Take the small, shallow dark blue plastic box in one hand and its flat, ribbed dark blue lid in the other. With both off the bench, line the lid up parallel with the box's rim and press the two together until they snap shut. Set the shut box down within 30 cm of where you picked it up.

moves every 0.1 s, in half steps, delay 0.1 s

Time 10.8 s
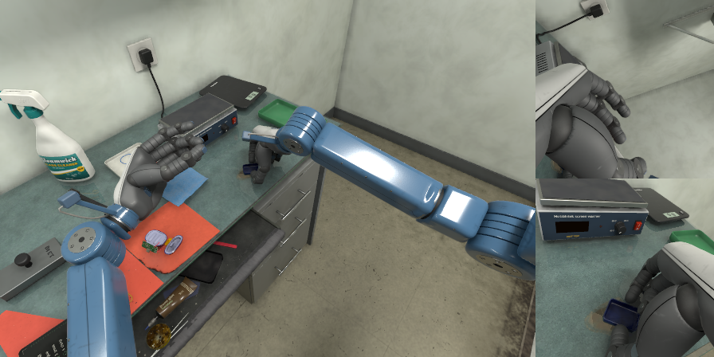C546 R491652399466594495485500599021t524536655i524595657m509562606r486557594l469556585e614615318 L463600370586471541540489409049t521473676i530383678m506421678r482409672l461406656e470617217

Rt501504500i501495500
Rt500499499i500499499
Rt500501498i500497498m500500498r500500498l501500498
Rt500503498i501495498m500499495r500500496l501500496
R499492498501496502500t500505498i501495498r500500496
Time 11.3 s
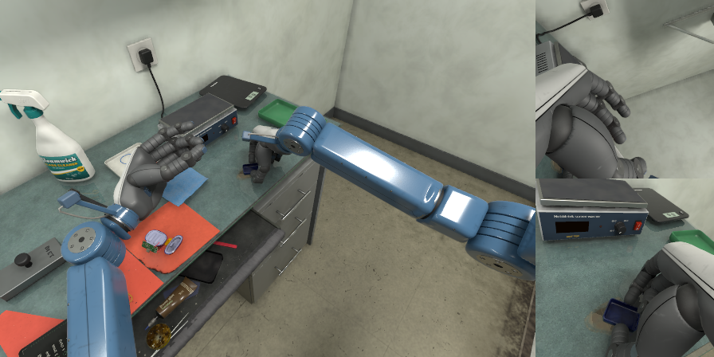C546 R491652399466594495485500599018t524538654i524592656m509561605r486557594l469556585e614615318 L463600370586471541540489409049t521473676i530383678m506421678r482409672l461406656e470617217

R499482498501490502500t501506499i501494499m500500495r500500496l501501496
R501472498503484503500t501507499m500500495r500500496l501501496
R501466496503478503500r500500496
R498458494502472506500i501494498m500500496r500501496l500501497
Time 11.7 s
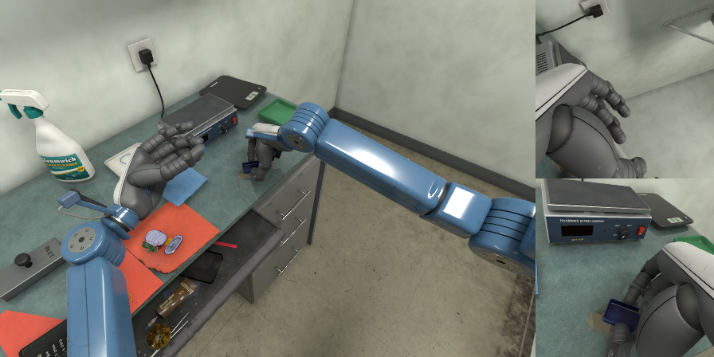C546 R491649399465594494479499598016t524539654i525591656m509561599r486557588l470557580e617614320 L463600370586471541540489409049t521473676i530383678m506421678r482409672l461406656e470617217

R497450495502468506500m500500496r500501496l500501497
R494446493504464507500
R492444492504462507500m500501496r499501496l500501497
R491442490502462508500
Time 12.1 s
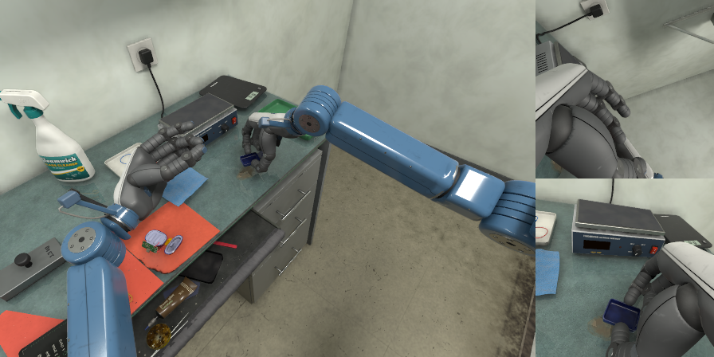C546 R490638397464593487454494588015t524539655i525591657m509561593r486558583l470558575e624607328 L463600370586471541540489409049t521473676i530383678m506421678r482409672l461406656e470617217

R491440488503462510500
R490444486503462510500m500502498r500502498l500501498
R488444487502462508500
R485446483502462508500
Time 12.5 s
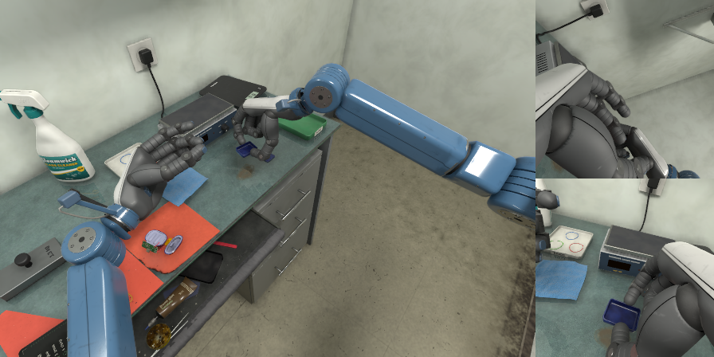C546 R488628395464591481434489574016t524539655i525591657m509562591r486559581l469559573e627601334 L463600370586471541540489409049t521473676i530383678m506421678r482409672l461406656e470617217

R485446483502462508500
R483446482502462508500
R483446482502462508500
R482448480502462508500
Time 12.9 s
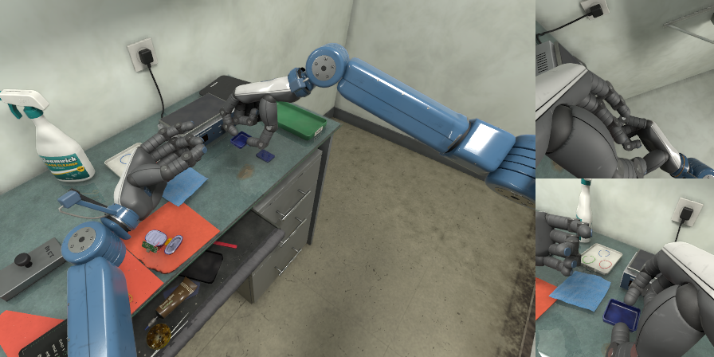C546 R485616391467590472415484550017t524539655i525591657m509564589r486560580l469560572e624593342 L463600370586471541540489409049t521473676i530383678m506421678r482409672l461406656e470617217

R482448478502462508500
R479448477502460508500
R477450477502460508500
R475450476502462508500
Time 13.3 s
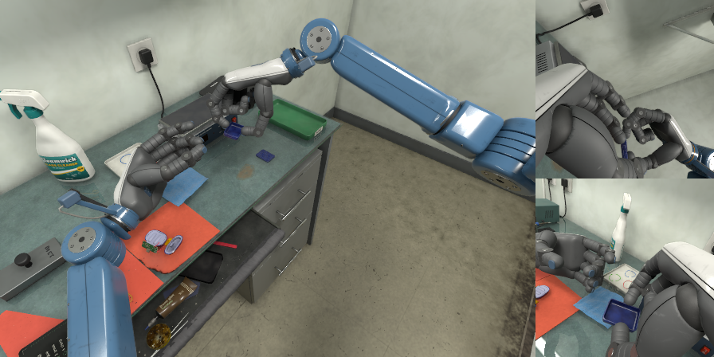C546 R481606387471589466405478523017t524539655i525591657m509564589r486560580l469560572e616588347 L463600370586471541540489409049t521473676i530383678m506421678r482409672l461406656e470617217

R475452476502462508500
R474454472502462506500
R471458470503462505500
R466462468504462507500
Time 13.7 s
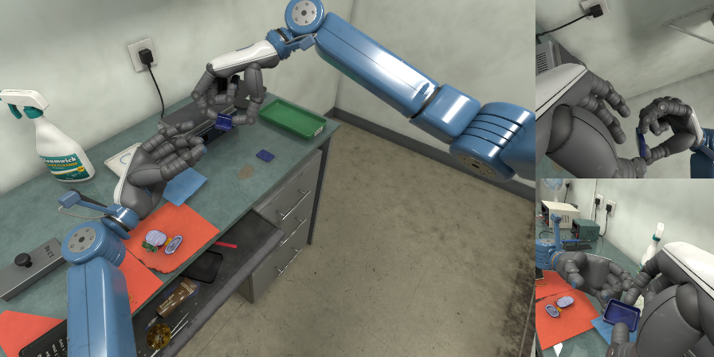C546 R477598382476589461404473499017t524539655i525591657m509564589r486560580l469560572e607584350 L463600370586471541540489409049t521473676i530383678m506421678r482409672l461406656e470617217

R466472466503464505500
R467488470503468505500
R473504476501474504500
R481514484501480502500
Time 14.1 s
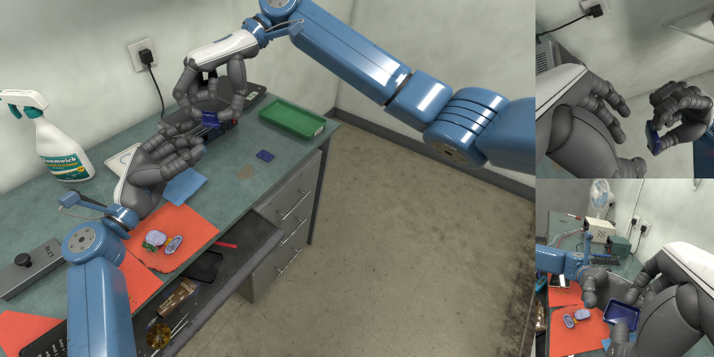C546 R469593375483589457410468470017t524539655i525591657m509564589r486560580l469560572e590577352 L463600370586471541540489409049t521473676i530383678m506421678r482409672l461406656e470617217

R490512492501486502500
R497506495
R501500498501498502500
hold
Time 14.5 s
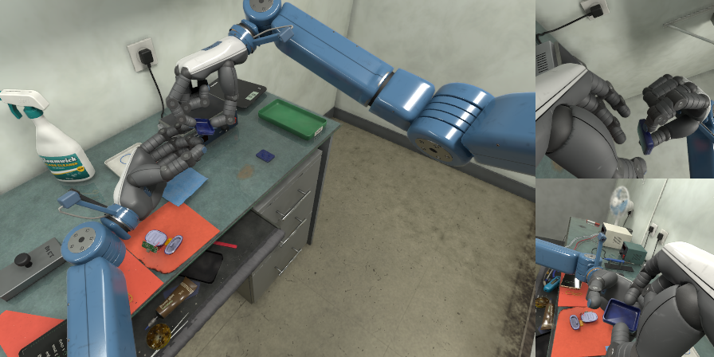C546 R467595374486589456413467463017t524539655i525591657m509564589r486560580l469560572e586576351 L463600370586471541540489409049t521473676i530383678m506421678r482409672l461406656e470617217

hold
R495500495502502499500
R490504492
R489506491500502500500
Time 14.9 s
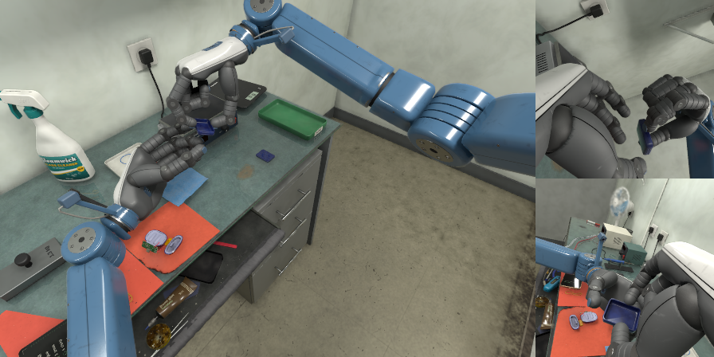C546 R467596374485589456413467462017t524539655i525591657m509564589r486560580l469560572e586577351 L463600370586471541540489409049t521473676i530383678m506421678r482409672l461406656e470617217

R491506490500504500500
R492510492
R494512493
R497512495
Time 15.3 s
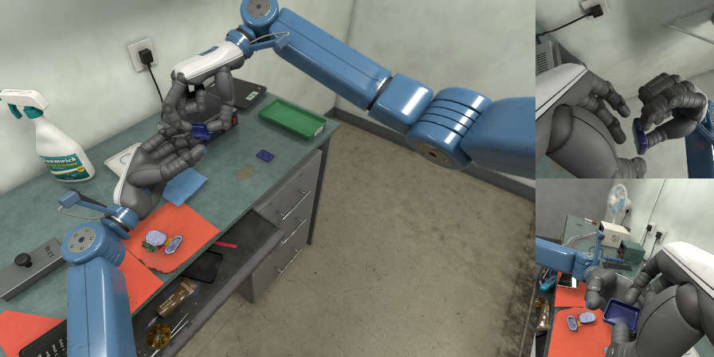C546 R465598372484589457413467464017t524539655i525591657m509564589r486560580l469560572e585578350 L463600370586471541540489409049t521473676i530383678m506421678r482409672l461406656e470617217

R497508497
R499502496
hold
hold
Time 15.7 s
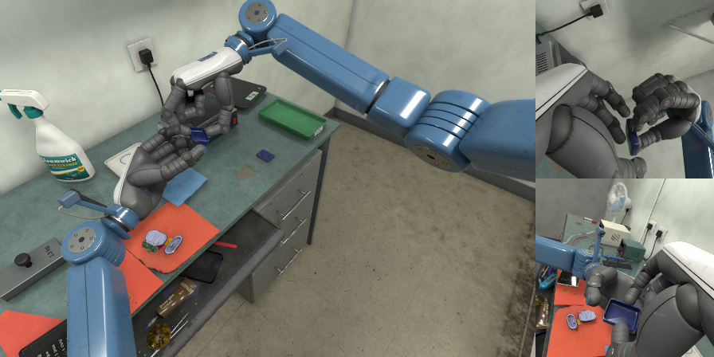C546 R464600372484589457413467464017t524539655i525591657m509564589r486560580l469560572e585579350 L463600370586471541540489409049t521473676i530383678m506421678r482409672l461406656e470617217

R501498498
Lt500496500i500501500m500492500r500501500l500503499
Lt500493500i500505500r500503500
Lt500489500i500508500
Lt500489500i500511500l500501500
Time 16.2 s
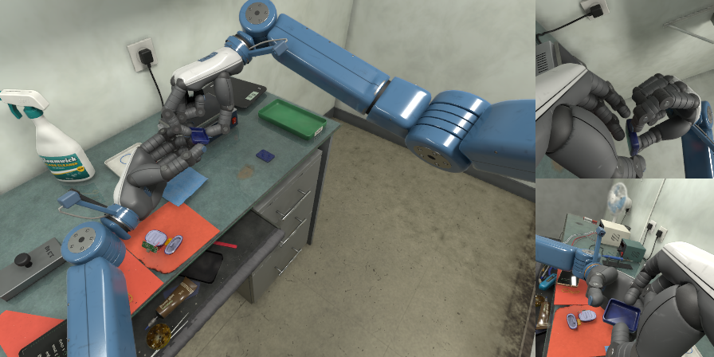C546 R464600372484589457413467464017t524539655i525591657m509564589r486560580l469560572e585579350 L463600370586471541540489409047t522469676i530386678m506414678r482411672l461409655e470617217

Lt500488500i500511500
Lt500496500i500511500
Lt500496499i500503499m500502499r500497500l500497500
Lt502484495i499509498m500505498
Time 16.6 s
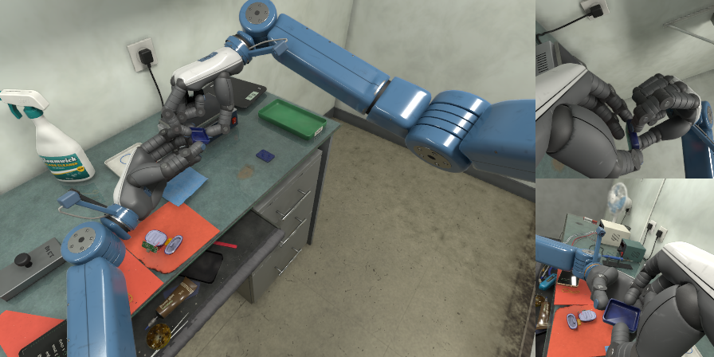C546 R464600372484589457413467464017t524539655i525591657m509564589r486560580l469560572e585579350 L463600370586471541540489409036t521461677i530394679m506413678r482412672l461409655e470617217

Lt503471491i499514497m500508497
Lt503469490i499518496m500508497
Li499520496m500506498
Li499522496r500502500l500502500
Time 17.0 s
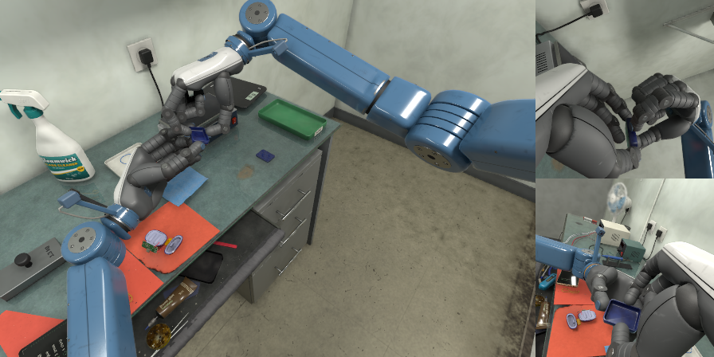C546 R464600372484589457413467464017t524539655i525591657m509564589r486560580l469560572e585579350 L464600370586471541539489409028t520456675i530392678m506422675r482409672l461406655e470617217

hold
Lt505473491m500501500
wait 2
Rt501503499i500497499
Rt501500500i500499500
Rt500499500i500501500 Lt506474491i499523495
R501496496
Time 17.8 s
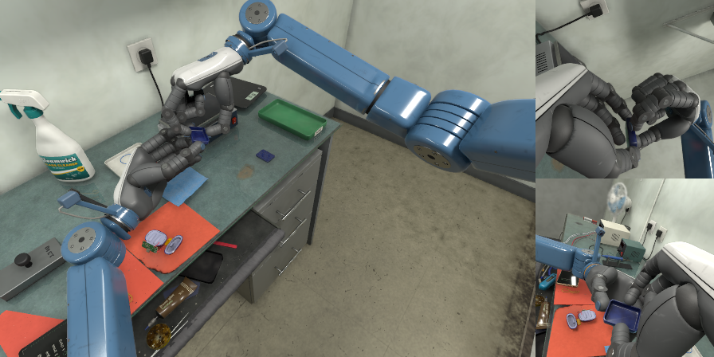C546 R464600372484589457413467464018t524539655i524591657m509564589r486560580l469560572e585579350 L464600370587471541539489409026t520456675i530392679m506424674r482411672l461408655e470617217

Rt499499500i500502500
Rt500498500
Rt499495500i499505500m500500501r500500501l500500501
Rt499493502i499508500m500499507r500497504l500500504
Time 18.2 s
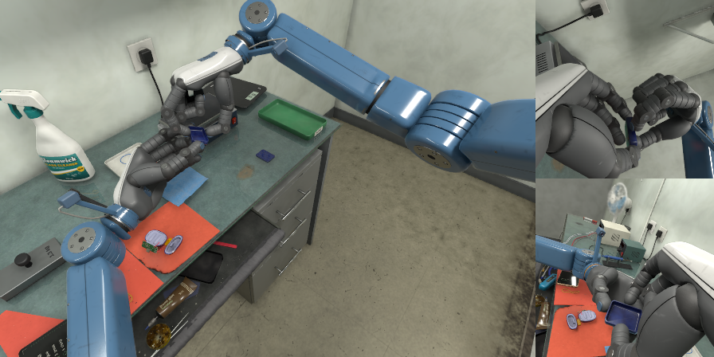C546 R464600372484589457413467464020t524537655i524593657m509564589r486560580l469560572e585579350 L463600370586471541540489409026t520455675i531391678m506424674r482411672l461408655e470617217

Rt500495500i499507499m500497510r500498509l500498505
Rt500498499m500498511r500499506l501497508
Rm500500508r500499504l501498505 Lt506475492i498525495
Rm500501506r500500503l500500504
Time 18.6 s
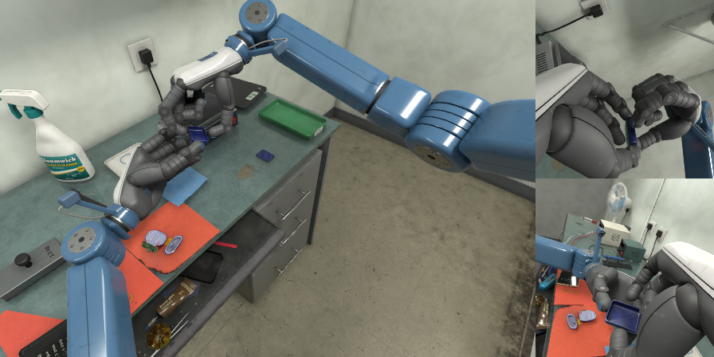C546 R464600372484589457413467464028t523532655i523601656m509561599r486558587l469558578e585579350 L463600370586471541540489409026t521455675i531391678m506424674r482411672l461408655e470617217

Rl500500502
R501494498r500500503l500500502
R503490497m500500501r500500503
R504484499r500500503l501499501
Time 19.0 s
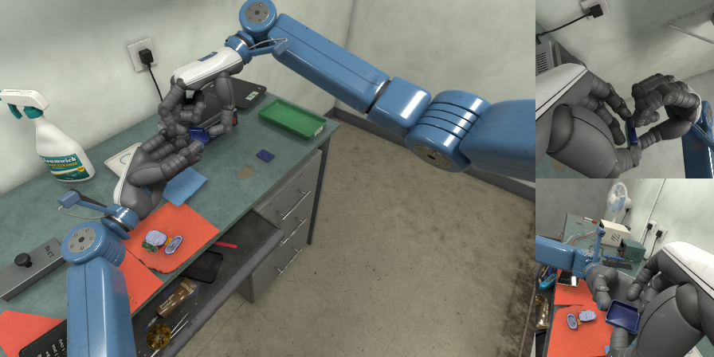C546 R464599372484589457413467464028t523532654i523601656m509562605r486557590l469557582e585579350 L463600370586471541540489409026t522455675i530391678m506424674r482411672l461408655e470617217

R506482498r500500503l501499501
R506480498l501499501
R506484498l501499501
hold
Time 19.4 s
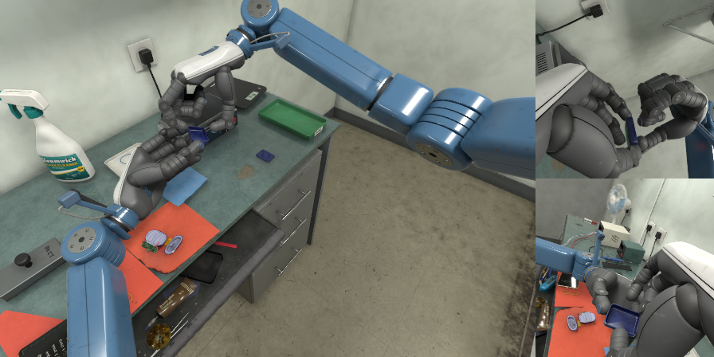C546 R465597372484589457413467464028t523532654i523601656m509562605r486557594l470556584e586578350 L463600370586471541540489409026t522455675i530391678m506424674r482411672l461408655e470617217

hold
hold
hold
R514486507504496499500
R532478520508492500500
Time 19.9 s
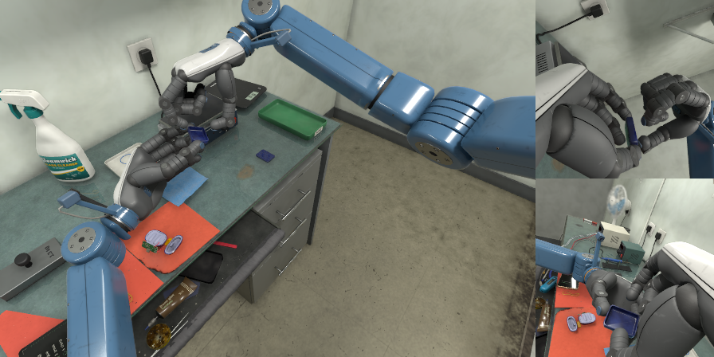C546 R466596373484589457413467464028t523532654i523601656m509562605r486557594l470555584e586578351 L463600370586471541540489409026t522455675i530391678m506424674r482411672l461408655e470617217

R551490544514490498500
R562514560516488498500e511462524
R561534566516484498500
R558548567517484495500
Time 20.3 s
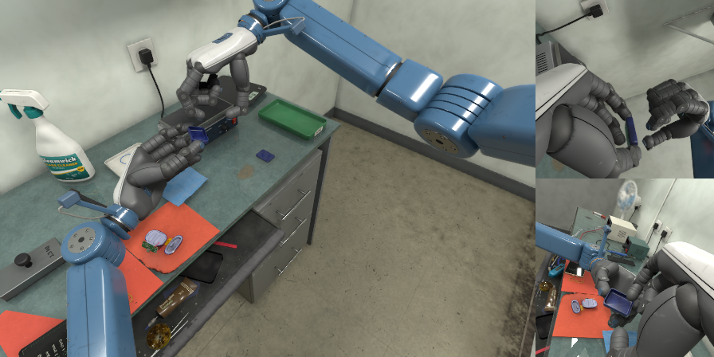C546 R475596382488592464415471455028t523532654i523601656m509562605r486557594l470555584e590573354 L463600370586471541540489409026t522455675i530391678m506424674r482411672l461408655e470617217

R550558561517484495500
R547562558517484495500
R542568555520484497500
R541574551520486497500
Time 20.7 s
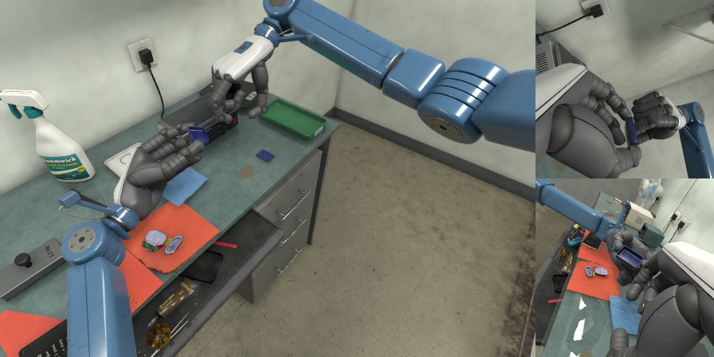C546 R487608397493596474421478442028t523532654i523601656m509562605r486557594l470555584e589567357 L463600370586471541540489409026t522455675i530391678m506424674r482411672l461408655e470617217

R535580546519486495500
R532582541521484494500
R525584533522484496500
R521582525520486497500
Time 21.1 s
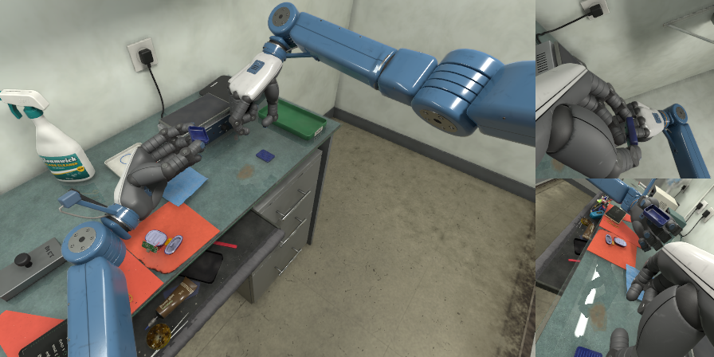C546 R495626409497599486428488432028t523532654i523601656m509562605r486557594l470555584e585564357 L464600370586471541540489409026t522455675i530391678m506424674r482411672l461408655e470617217

R512574515515488496500
R506562507514490496500
R502546499512494499500
R503532495510496499500
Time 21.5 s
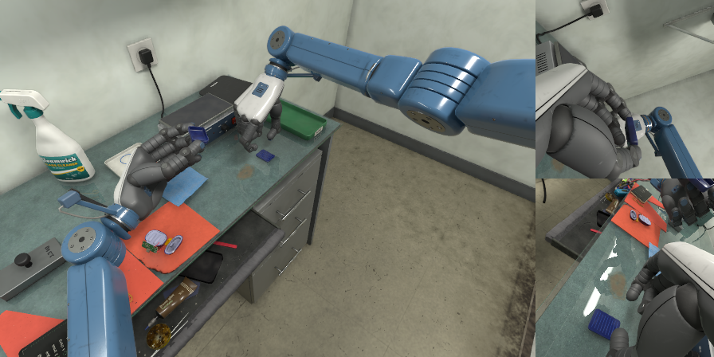C546 R498643415499600496435496424028t523532654i523601656m509562605r486557594l470555584e578563356 L463600370586471541540489409026t522455675i530391678m506424674r482411672l461408655e470617217

R503514495 Lt505476492
hold
hold
R500496494
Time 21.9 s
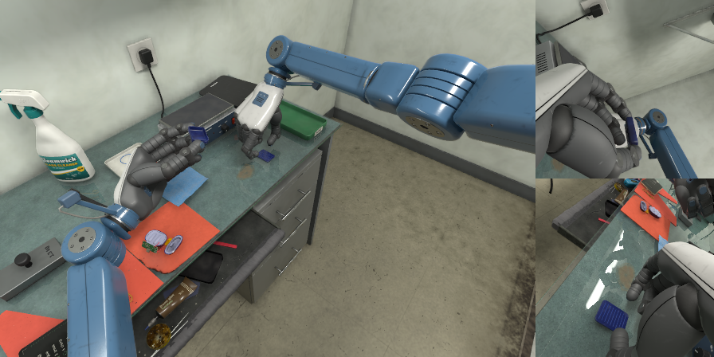C546 R498648415500600500436500423028t523532654i523601656m509562605r486557594l470555584e578565355 L463600370586471541540489409026t522455675i530391678m506424674r482411672l461408655e470617217

hold
hold
R502494491
hold
R502494491
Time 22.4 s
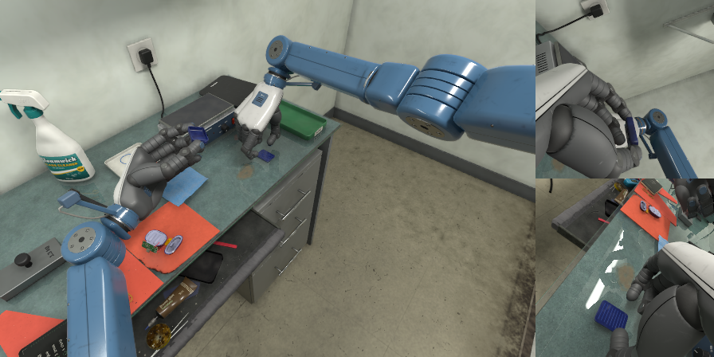C546 R498648415500600500436500423028t523532654i523601656m509562605r486557594l470555584e579566355 L463600370586471541540489409026t522455675i530391678m506424674r482411672l461408655e470617217

hold
hold
hold
R502498493 Lt503476492
R502500493
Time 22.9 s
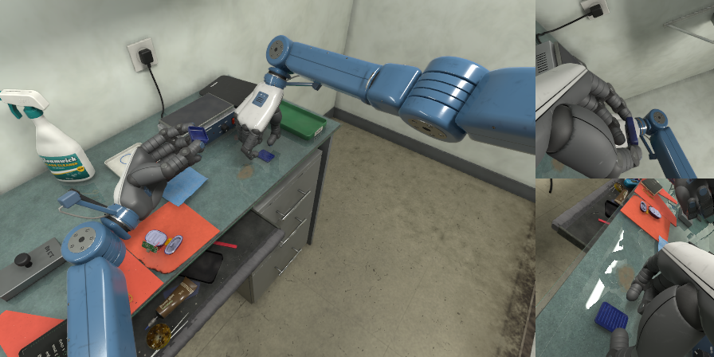C546 R498647414500600500436500423028t523532654i523601656m509562605r486557594l470555584e580566355 L463600370586471541540489409026t522455675i530391678m506424674r482411672l461408655e470617217

R504504493500498500500
R504504493
R504504493
R504504493
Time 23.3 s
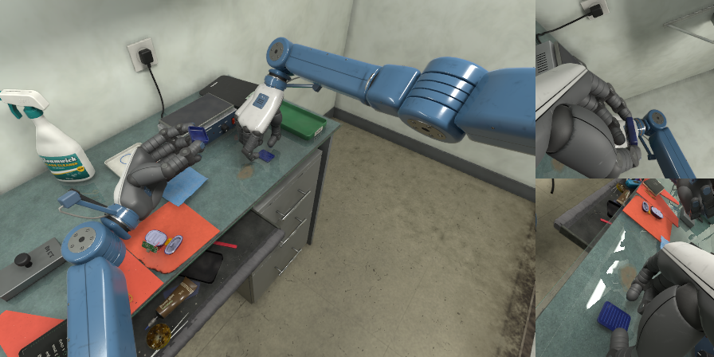C546 R499649414500600500437500423028t523532654i523601656m509562605r486557594l470555584e579566355 L463600370586471541540489409026t521455675i530391678m506424674r482411672l461408655e470617217

R504504493
R504504493
R502504493
R500504494
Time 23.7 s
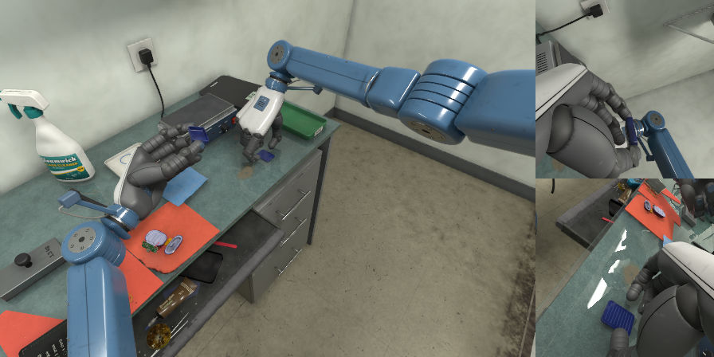C546 R499651414500600500437500423028t523532654i523601656m509562605r486557594l470555584e580567354 L463600370586471541540489409026t521455675i530391678m506424674r482411672l461408655e470617217

R501504496
R503504495
R502504493
R502494493
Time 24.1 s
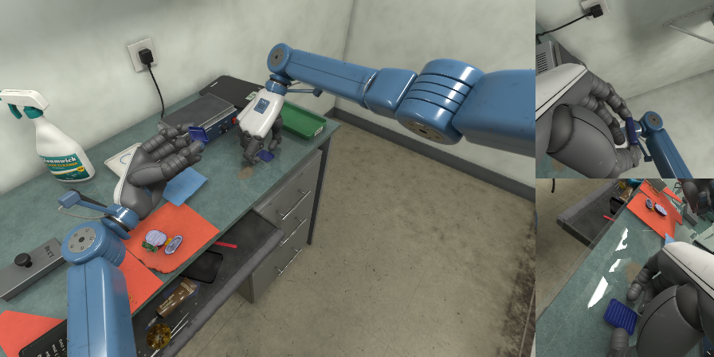C546 R499652414500600500437500423028t523532654i523601656m509562605r486557594l470555584e578567354 L463600370586471541540489409026t521455675i530391678m506424674r482411672l461408655e470617217

Ri500501501
hold
hold
hold
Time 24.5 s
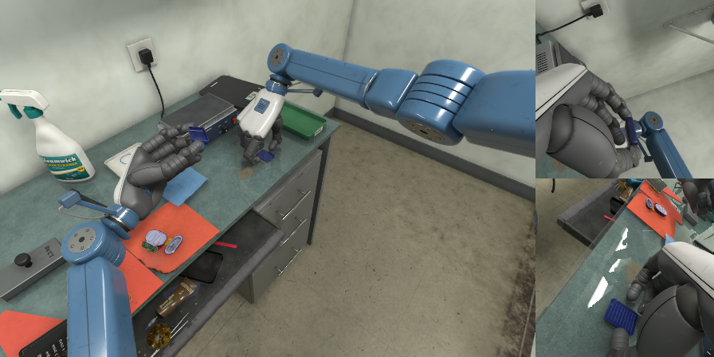C546 R499652414500600500437500423028t523532654i523601656m509562605r486557594l470555584e578567354 L463600370586471541540489409026t521455675i530391678m506424674r482411672l461408655e470617217

hold
Rt501503500i500499500
Rt501507500i500496500
R500496494t501507500i500495500
Ri500495500
Rt500503500i500495500
